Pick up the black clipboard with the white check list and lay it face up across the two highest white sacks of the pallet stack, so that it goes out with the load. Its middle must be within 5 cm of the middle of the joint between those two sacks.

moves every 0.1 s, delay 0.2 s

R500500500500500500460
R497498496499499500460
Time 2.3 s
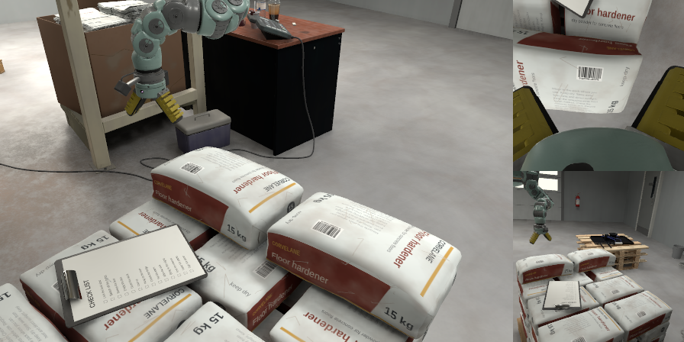C531 R440609491499600500408499539087e479553503

R493495490498496500460e495496487
R485491481495492500460e488494478
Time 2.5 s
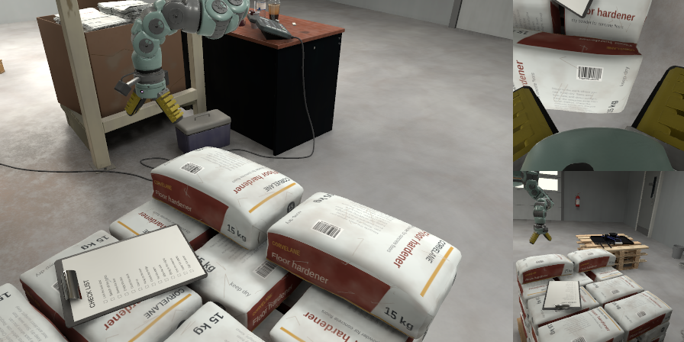C531 R440609491499600500408499539087e479553503

R479487471493488499461e480492471
R473484465492486499500e473490467
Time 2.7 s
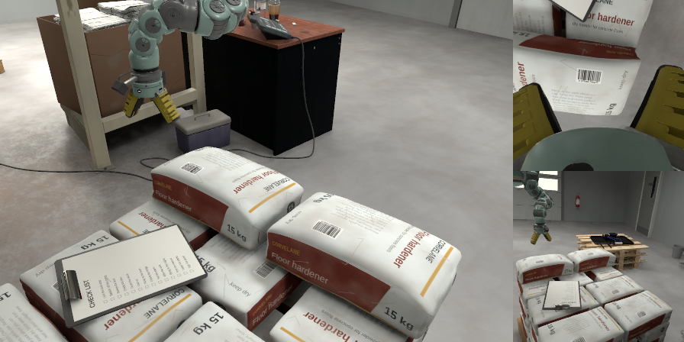C531 R438608488499600498407500536077e478553501

R471482461491485499500e469489467
R470481461490484500500e467490471
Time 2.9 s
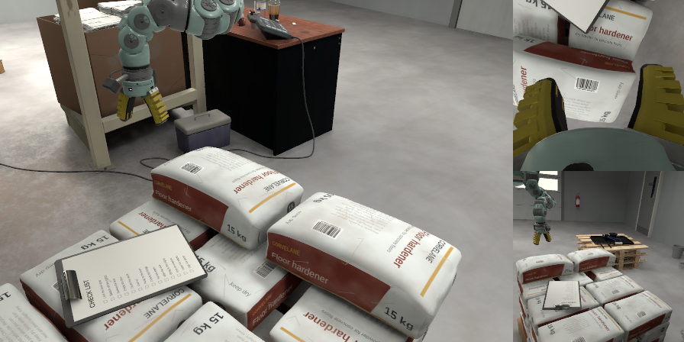C531 R433605482500600492404502527062e474551495

R470481462490484500500e465488474
R471481461490484499500e463488477
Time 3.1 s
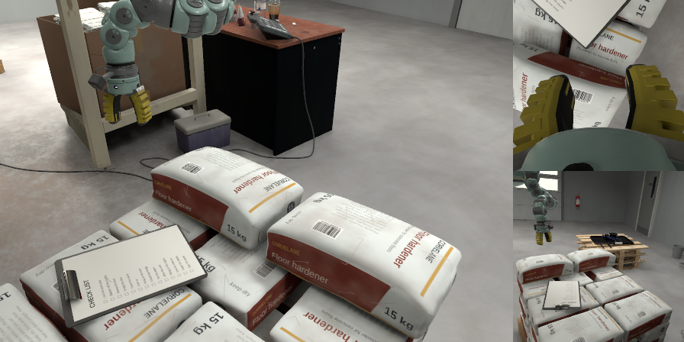C531 R427601474502599487401504517045e468549488

R471481461490484499500
R470482461490484499500
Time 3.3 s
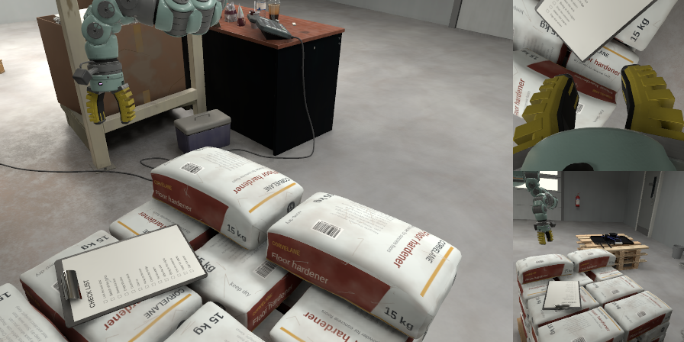C531 R420598466504598480400505505043e461547483

R470481461490485500500
R471481461490485499500
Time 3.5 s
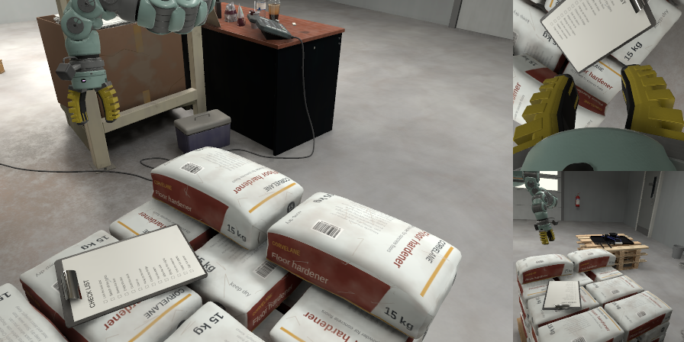C531 R414594458507596474400505493043e453545479

R471481461490484499500
R472482464490485499500
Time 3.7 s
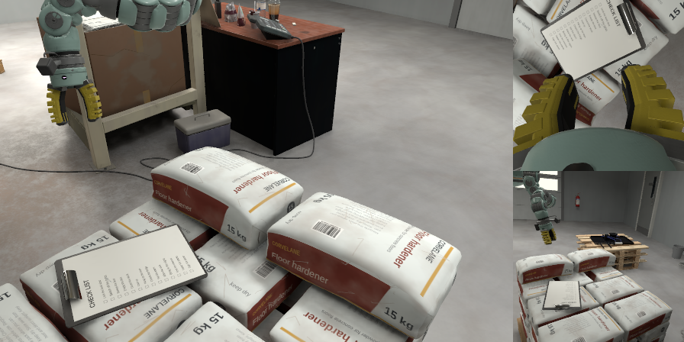C531 R408590450510595469402504482043e444543477

R477484468491487500500
R480486472492489500500e458493506
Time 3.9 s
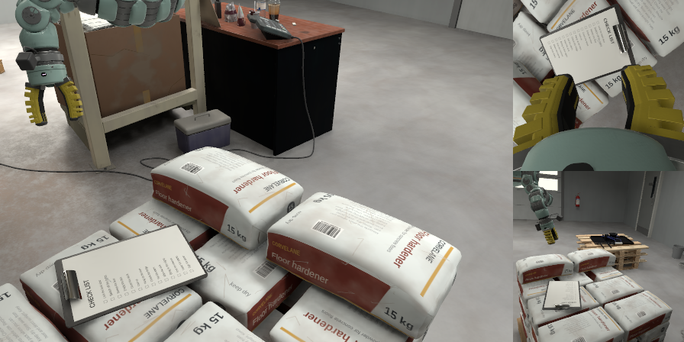C531 R402587443514593465405504470043e435540476

R484488477493491499500e462494507
R487490483495494499500e468490506
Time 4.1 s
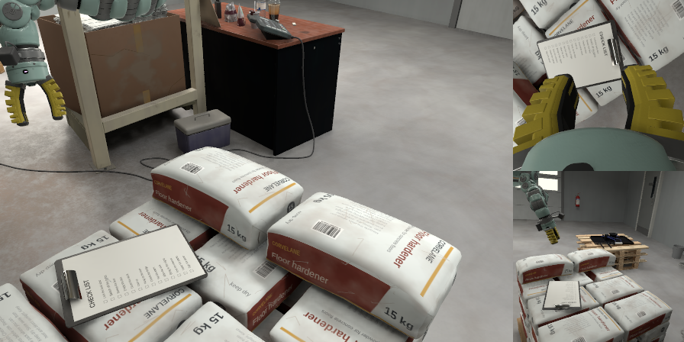C531 R397584437517591462408501461043e425537477

R495495490e484492504
hold
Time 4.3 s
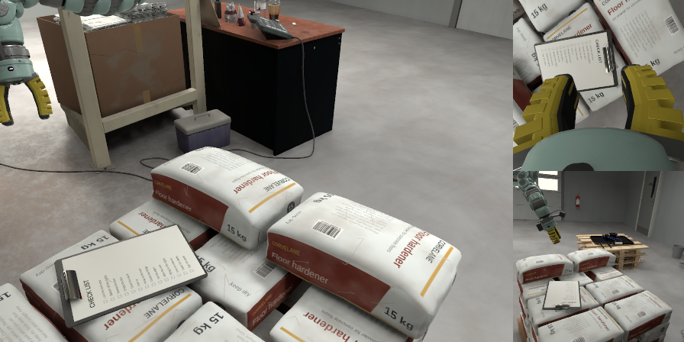C531 R393581433520589460410500456043e416536479

hold
hold
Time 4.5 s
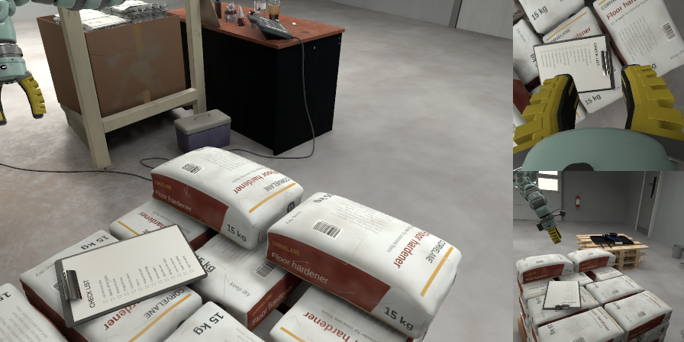C531 R392580431521589459411500454043e412534480

hold
hold
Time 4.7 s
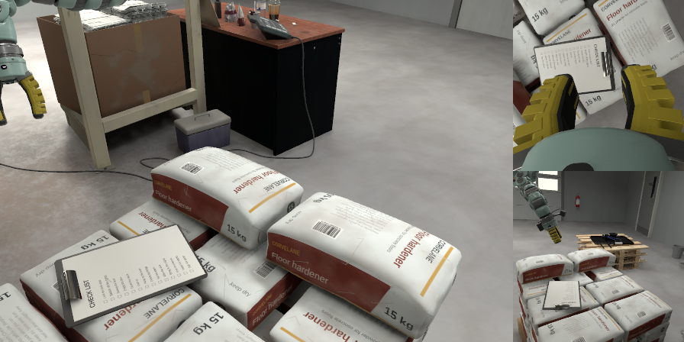C531 R392580431521589459411500455043e412534480

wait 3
R500502500
R500504500e500504500
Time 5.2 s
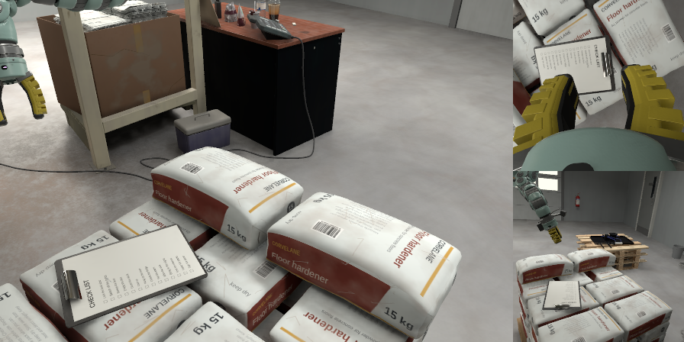C531 R393580431521588458411500455043e412534480

R500508500e500508500
R501512500e501512500
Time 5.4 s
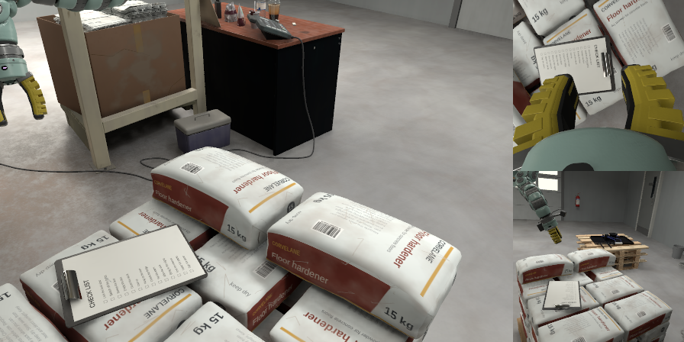C531 R393581431521588459411500455043e412534480

R501516500e500516500
R500519500e500520500
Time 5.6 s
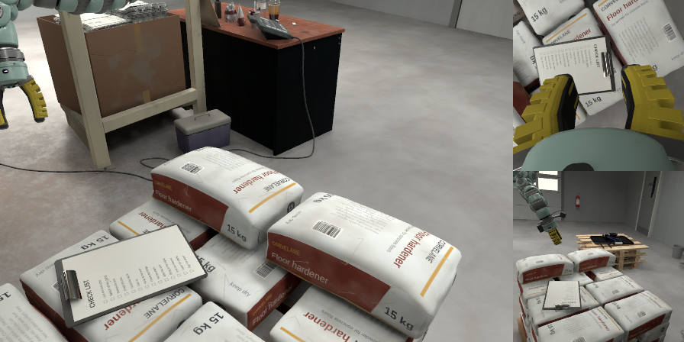C531 R393583431521588459411500455043e412535480

R499523500e500524500
R499526500e500526501
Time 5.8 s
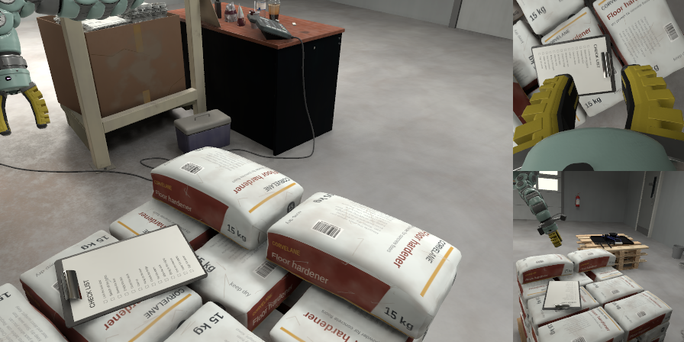C531 R393587431521588459411500454043e412538480

R500530500e500527501
R501530500e500527501
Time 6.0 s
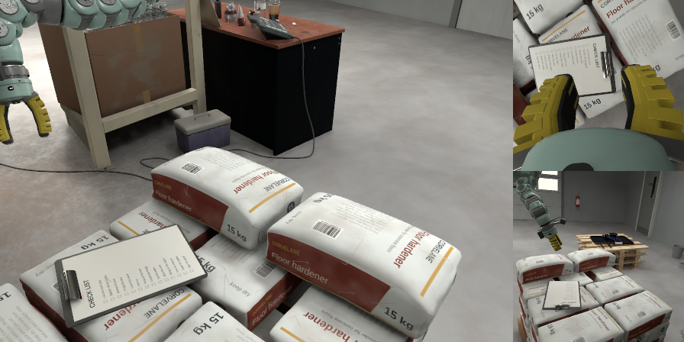C531 R392591431521588458411500455043e412543480

R500527500e500526501
R500524500e500524500
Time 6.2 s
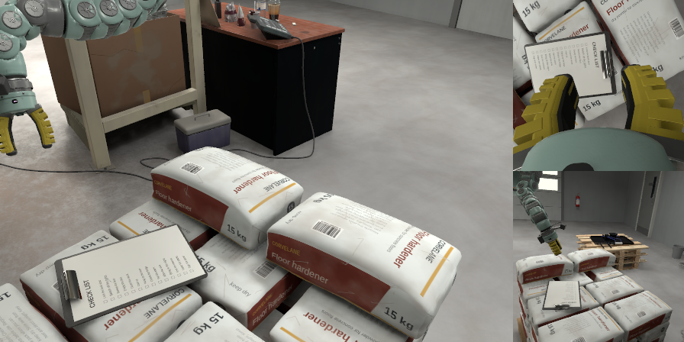C531 R393598431521589459411500455043e412549480

R500522500e500523500
R500523500e501523500
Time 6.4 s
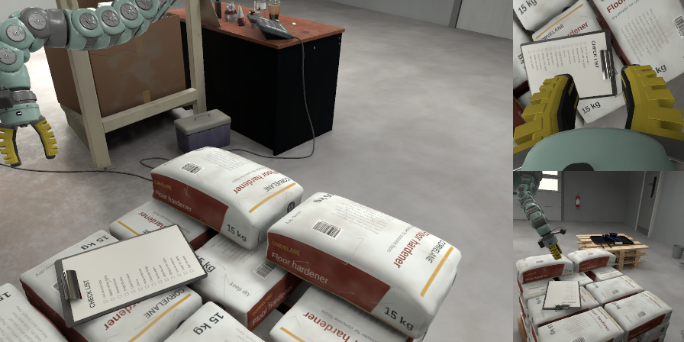C531 R393603431521588459411500455043e412554480

R500522500e500522500
R500522499e500522500
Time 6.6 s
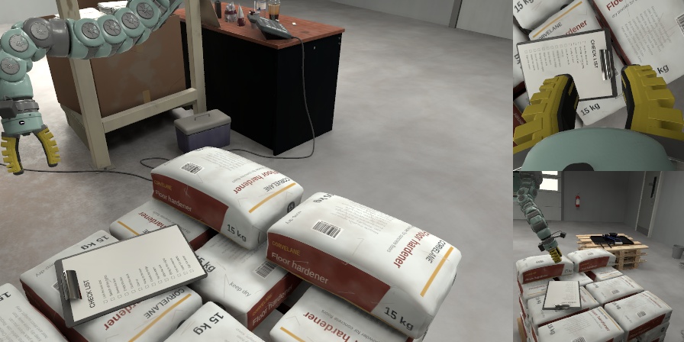C531 R393607431521588459411500455043e412559480

R500523500e500524501
R500524500e500525500
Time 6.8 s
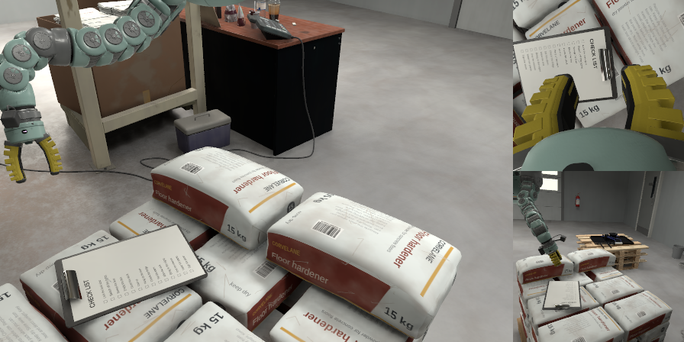C531 R393612431521588458411500455043e412563480

R500524500e500525501
R500523500e500524500
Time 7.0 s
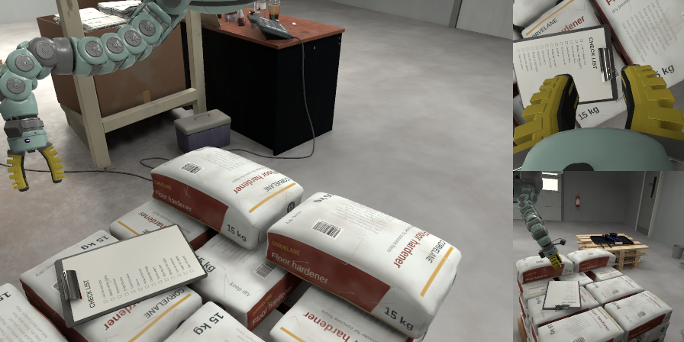C531 R393617431521588458411500455043e412568480

R500523500e500524500
R500523500e500524500
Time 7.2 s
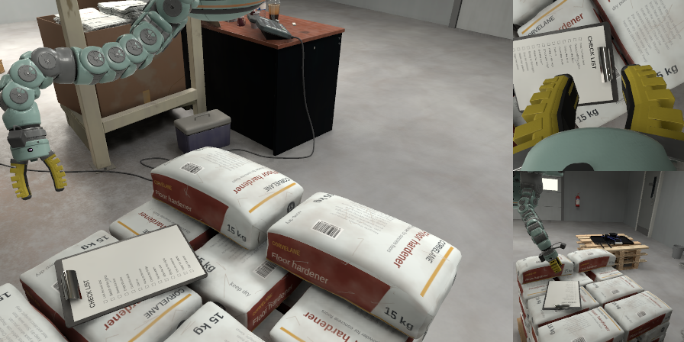C531 R393622431521588458411500455043e412573480

R500526500e500525500
R500524500e500524500
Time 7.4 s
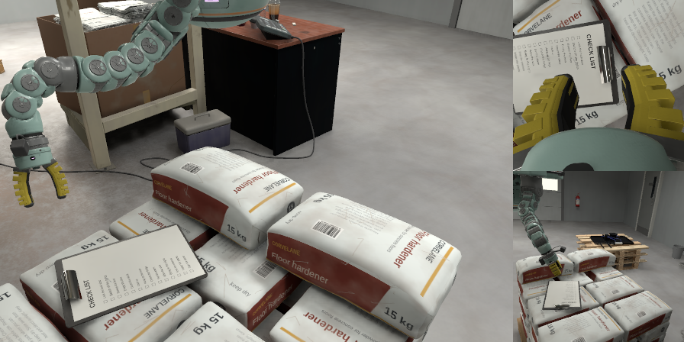C531 R393627431521588458411500455043e412578480

R500524500e500524500
R500523500e500524500
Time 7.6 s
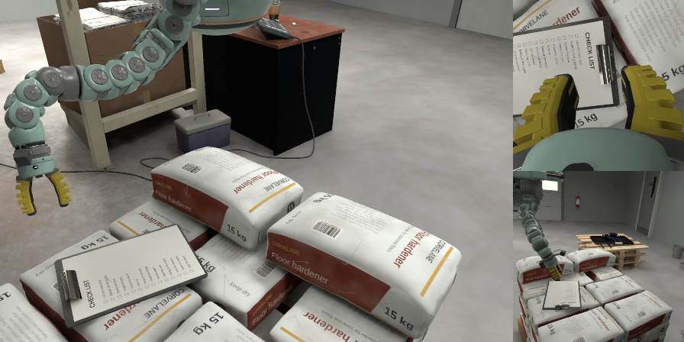C531 R393632431521588459411500455043e412583480

R500524500e500524500
R500524500e500524500
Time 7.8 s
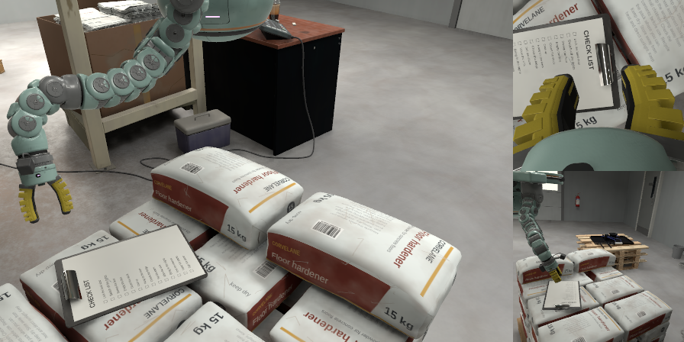C531 R393637431521588458411500455043e412588480

R500523500e500524500
R500523500e501524500
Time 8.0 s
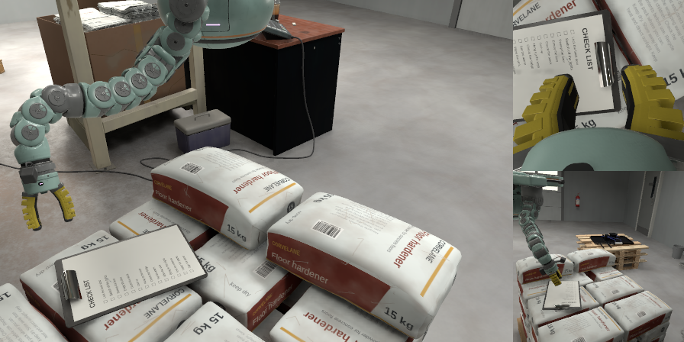C531 R393642431521588459411500455043e412593480

R500524500e500524500
R500525500e500524501
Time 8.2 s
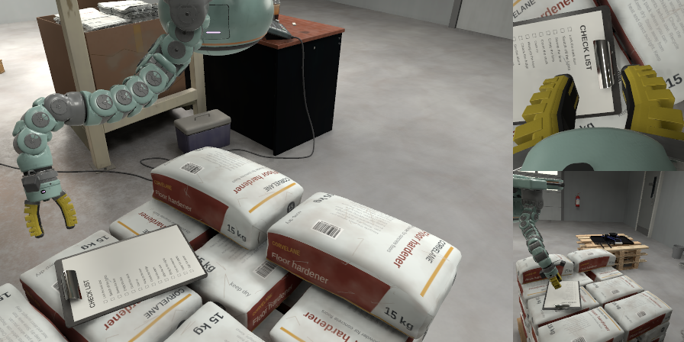C531 R393647431521588458411500455043e412598480

R500523500e500524500
R500519500e501523500
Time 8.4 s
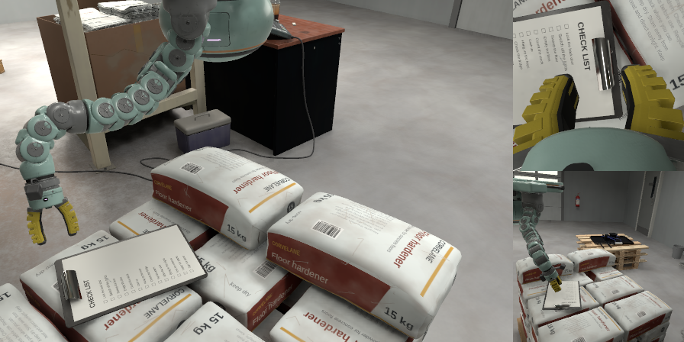C531 R393652431521588459411500455043e412603480

R500515500e501519499
R500511500e502513500
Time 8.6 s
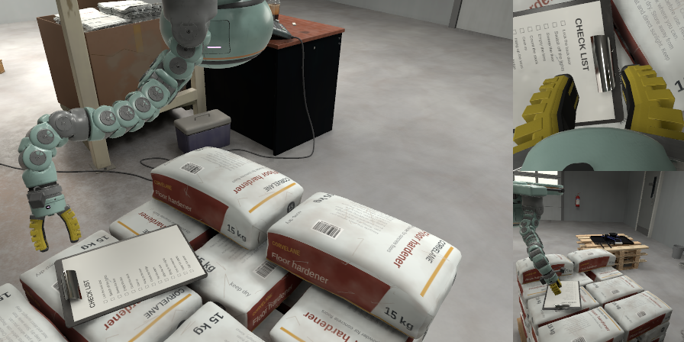C531 R393655431521588459411500455043e412608480

R500508500
hold
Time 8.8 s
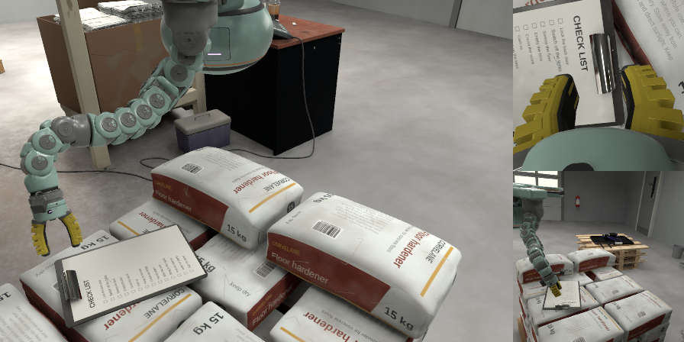C531 R393659431521588458411500455043e412612480

hold
hold
